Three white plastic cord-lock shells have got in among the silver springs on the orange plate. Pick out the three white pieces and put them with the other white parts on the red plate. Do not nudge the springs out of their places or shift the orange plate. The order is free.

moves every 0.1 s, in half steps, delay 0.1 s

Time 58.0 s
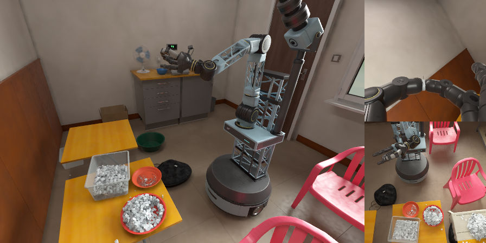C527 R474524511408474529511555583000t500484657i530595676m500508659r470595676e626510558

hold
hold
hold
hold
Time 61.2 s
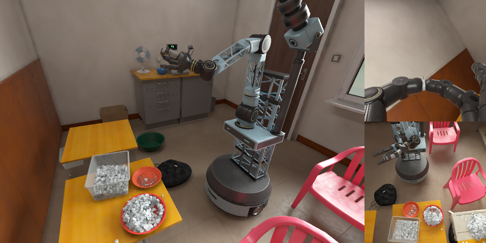C527 R474524511408474529511555583000t500484657i530595676m500508659r470595676e626510558

hold
hold
hold
hold
hold
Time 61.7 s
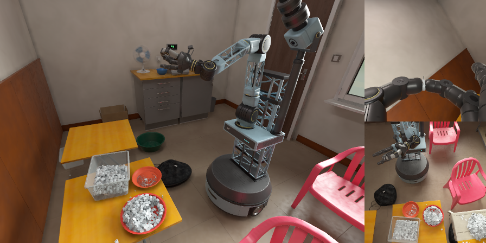C527 R474524511408474529511555583000t500484657i530595676m500508659r470595676e626510558

hold
hold
hold
hold
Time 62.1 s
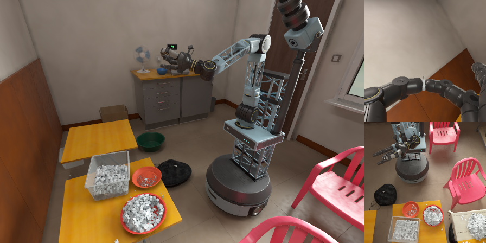C527 R474524511408474529511555583000t500484657i530595676m500508659r470595676e626510558

hold
hold
hold
hold
hold
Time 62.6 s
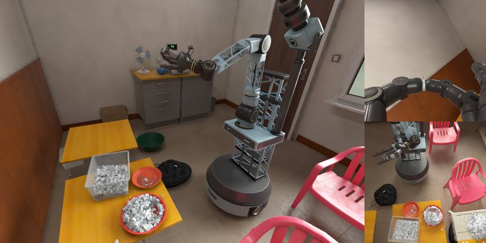C527 R474524511408474529511555583000t500484657i530595676m500508659r470595676e626510558

hold
hold
hold
hold
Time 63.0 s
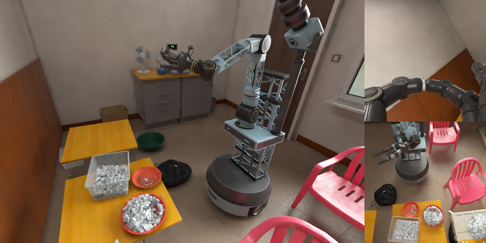C527 R474524511408474529511555583000t500484657i530595676m500508659r470595676e626510558

hold
hold
hold
hold
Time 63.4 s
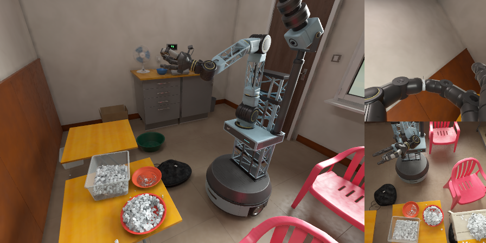C527 R474524511408474529511555583000t500484657i530595676m500508659r470595676e626510558

hold
hold
hold
hold
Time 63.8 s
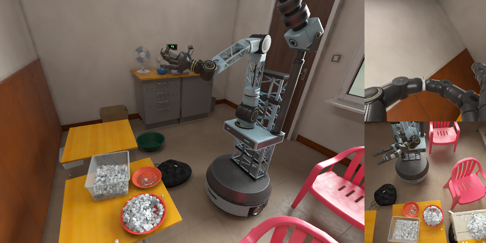C527 R474524511408474529511555583000t500484657i530595676m500508659r470595676e626510558

hold
hold
hold
hold
hold
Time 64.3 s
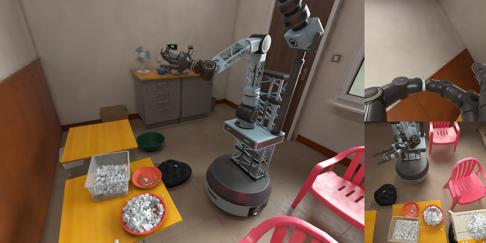C527 R474524511408474529511555583000t500484657i530595676m500508659r470595676e626510558

hold
hold
hold
hold
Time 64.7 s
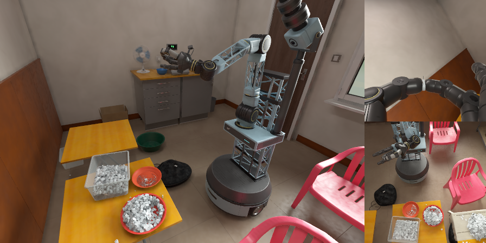C527 R474524511408474529511555583000t500484657i530595676m500508659r470595676e626510558

hold
hold
hold
hold
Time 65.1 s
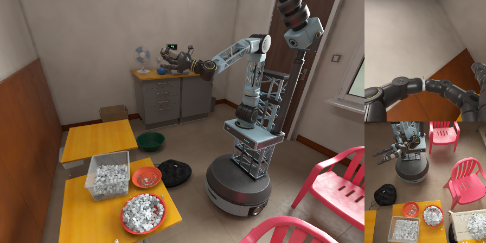C527 R474524511408474529511555583000t500484657i530595676m500508659r470595676e626510558

hold
hold
hold
hold
